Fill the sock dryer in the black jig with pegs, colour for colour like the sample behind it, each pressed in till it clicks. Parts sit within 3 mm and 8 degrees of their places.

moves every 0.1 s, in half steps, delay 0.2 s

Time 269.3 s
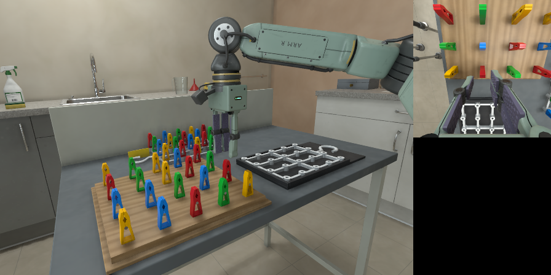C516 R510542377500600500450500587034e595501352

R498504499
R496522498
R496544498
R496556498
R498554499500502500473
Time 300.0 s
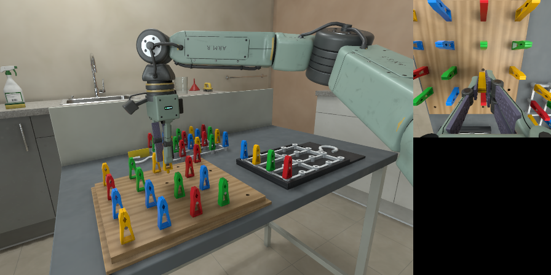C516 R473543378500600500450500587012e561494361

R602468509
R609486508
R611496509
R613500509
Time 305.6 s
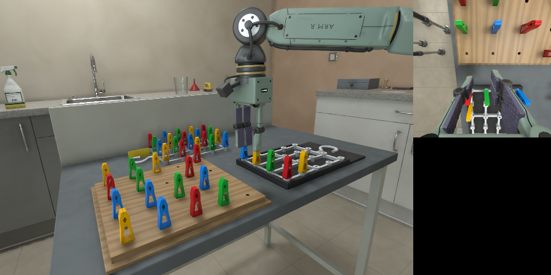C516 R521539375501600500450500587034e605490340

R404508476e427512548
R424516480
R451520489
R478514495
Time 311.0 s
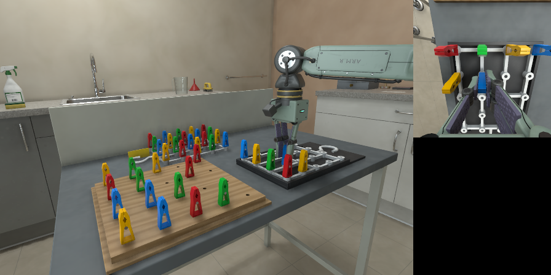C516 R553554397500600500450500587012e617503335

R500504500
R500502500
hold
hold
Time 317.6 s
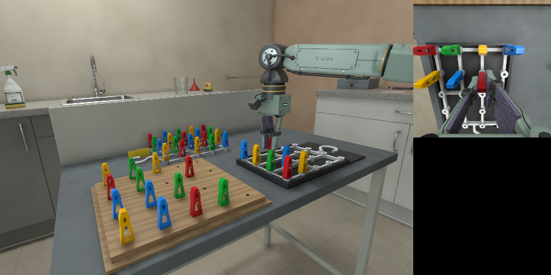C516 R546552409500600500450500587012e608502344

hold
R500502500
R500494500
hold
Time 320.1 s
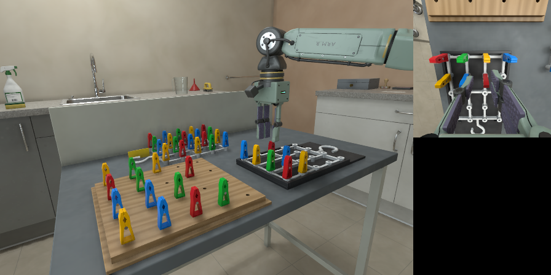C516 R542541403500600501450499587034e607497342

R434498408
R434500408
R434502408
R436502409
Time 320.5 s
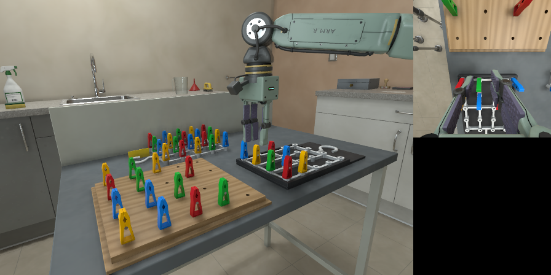C516 R528539383500600501450499587034e607492341

R434502408e473496519
R435504411e466508529
R437510412e460504529
R452516433
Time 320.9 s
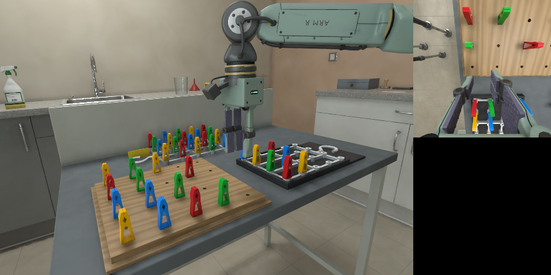C516 R514539364500600501450499587034e602489342

R468518457
R483514478
hold
hold
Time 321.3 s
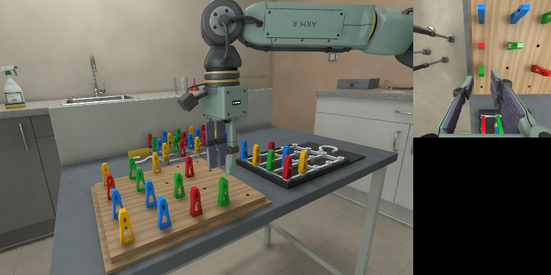C516 R505542351500600501450500587034e595489347

hold
hold
R500524500
R500546500
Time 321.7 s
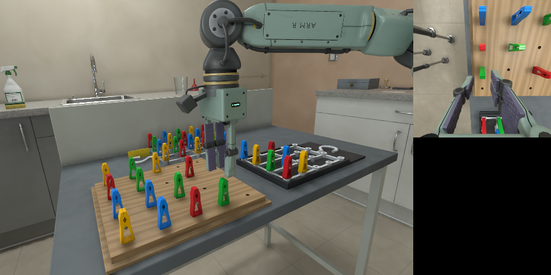C516 R505542351500600500450500587034e595489347

R499556502
R500552500500500500473
R500538500
R500520500
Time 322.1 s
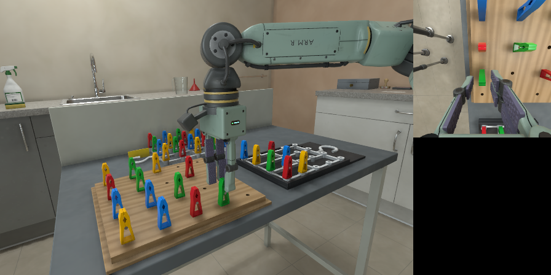C516 R505551351500600500450500587034e595492348

hold
hold
R502500501500500500493
hold
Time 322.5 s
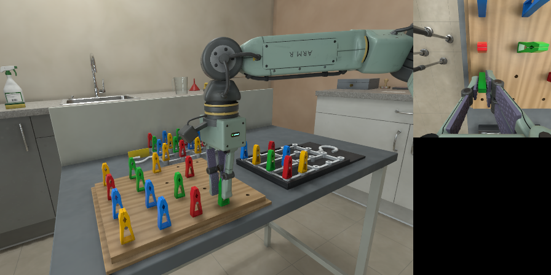C516 R505555351500600500450500587013e595494349

hold
hold
R500476500
R501450503
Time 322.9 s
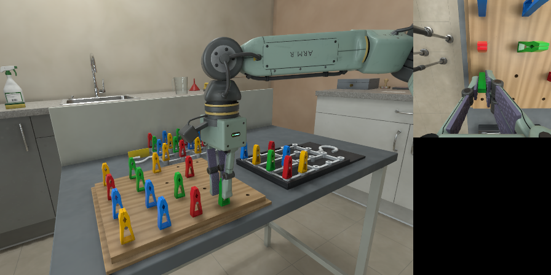C516 R505555351500600500450500587012e596494349

R507424516
R515412532
R529422557
R539442579
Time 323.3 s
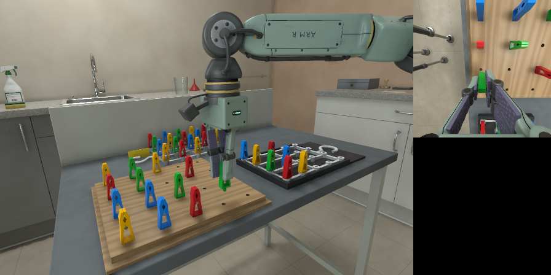C516 R506543354500600500450500587012e596491348

R546466594
R548484599
R549496602
R551500603
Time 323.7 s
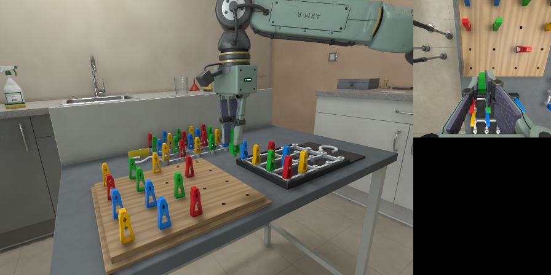C516 R514532370500600499450500587012e599490345

R550502600
R549502602
R549504602
R547508601
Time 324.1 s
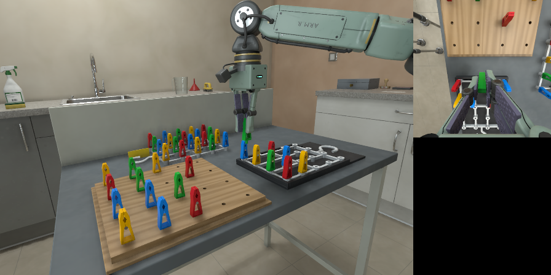C516 R525532392500600499451501587012e600493346

R549520602
R544534594
R535560573
R522578548
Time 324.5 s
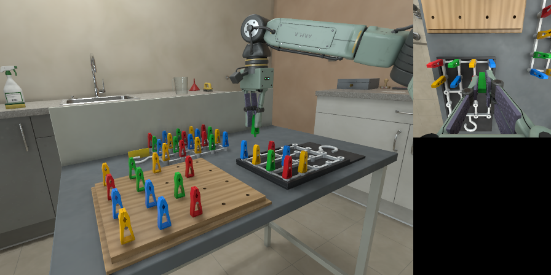C516 R535535413500600499451501587012e596496350

R510572523
R503552508
R500526500
hold
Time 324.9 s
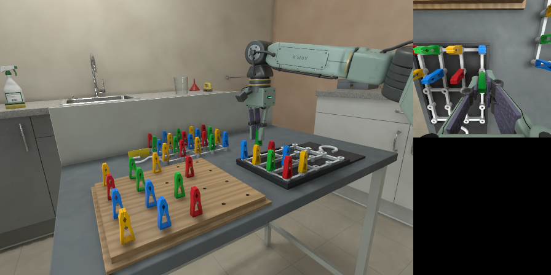C516 R539550421500600500450500587012e596505353

hold
hold
R500506500
R500514500
R500524500
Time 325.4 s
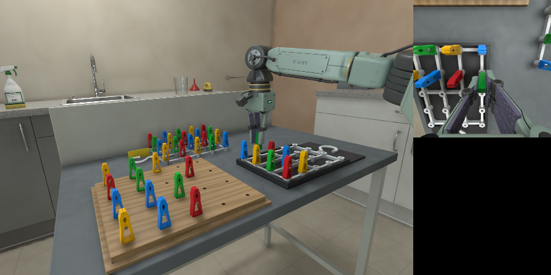C516 R539551421500600500450500587012e596505353

R500528500
R500524500
R500516500
R500504500
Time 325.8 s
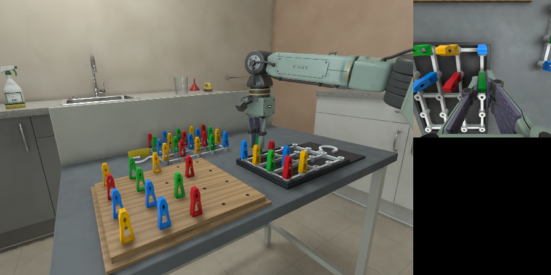C516 R539555421500600500450500587012e596507353

R500496500
R500494500
hold
R500496500
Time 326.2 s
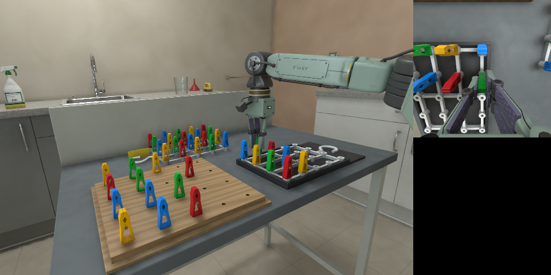C516 R539554421500600500450500587012e597507353

hold
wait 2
R500502500
R500504500500500500522
R500504500
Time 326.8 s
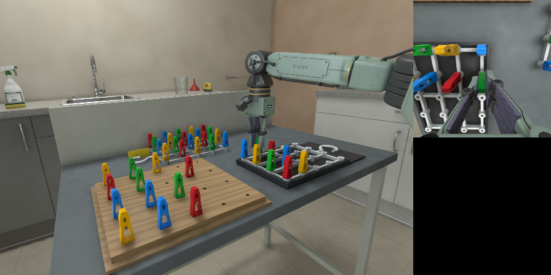C516 R539554421500600500450500587012e596507353

hold
hold
hold
hold
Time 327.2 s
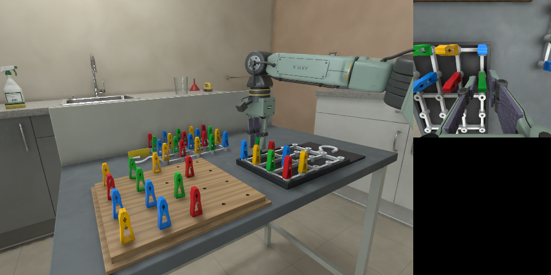C516 R539554421500600500450500587027e597507353

hold
hold
R500476500
R495452496
R479432478
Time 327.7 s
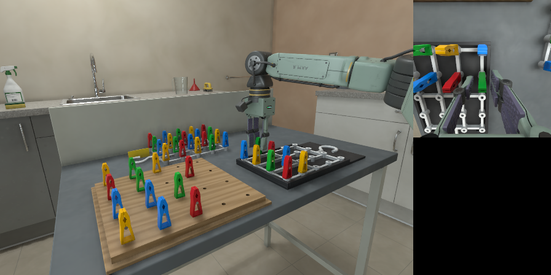C516 R539554421500600500450500587034e597507353

R460430456
R440450436
R429474426
R420492420
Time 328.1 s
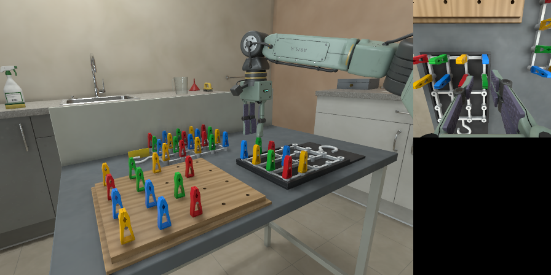C516 R533541415500600500450500587034e595500352

R422498421
R420500416
R420500416
R421500418
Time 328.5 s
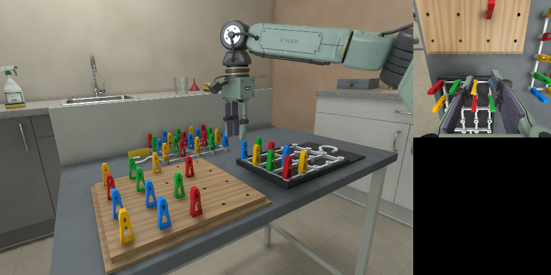C516 R517539398500600501450500587034e593497352

R419500417
R421500418
R423502419
R423504419
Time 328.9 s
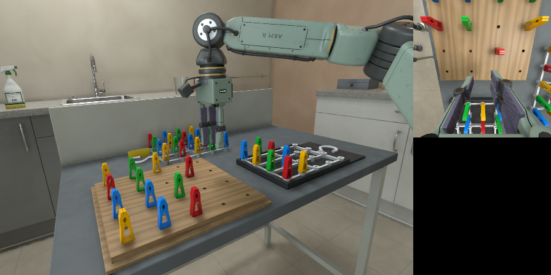C516 R500539381500600501450500587034e586494354

R425508424
R441516439
R460520460
R482514480
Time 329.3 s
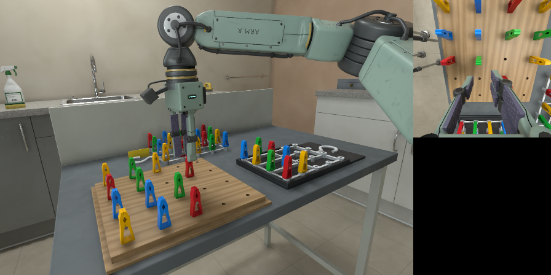C516 R485540365501600501450500587034e575491357

hold
R500500500
hold
R500504500
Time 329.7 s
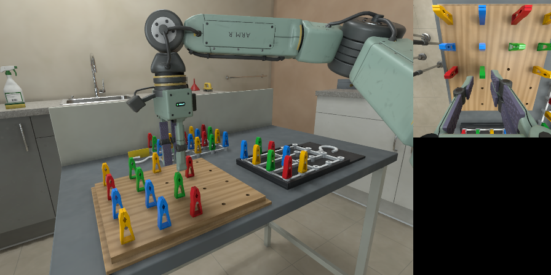C516 R481542361500600500450500587034e571491358

R500524500
R500544500
R500556500
R500554500500500500473
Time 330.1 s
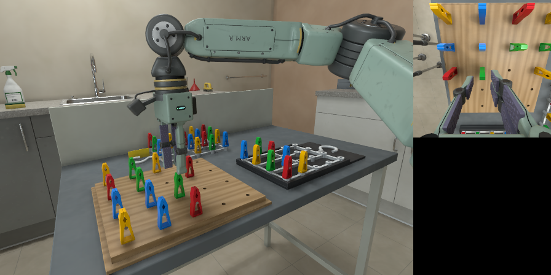C516 R481545361500600500451500587034e571492358

R500538500
R500518500
R500506500
hold
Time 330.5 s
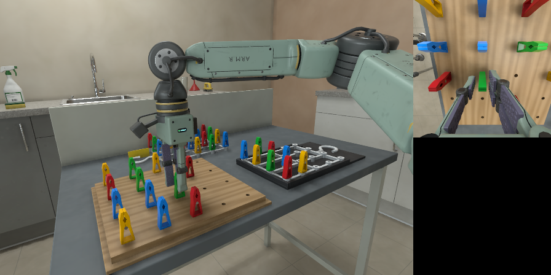C516 R481555361500600500451500587023e571496360

hold
R500500500
hold
hold
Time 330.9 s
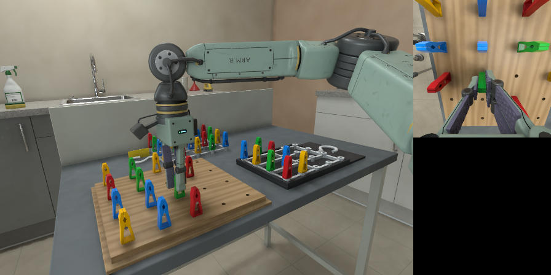C516 R481555361500600500451500587012e571497360

hold
R500478500
R504452502
R515426506
R530414510
R555422518
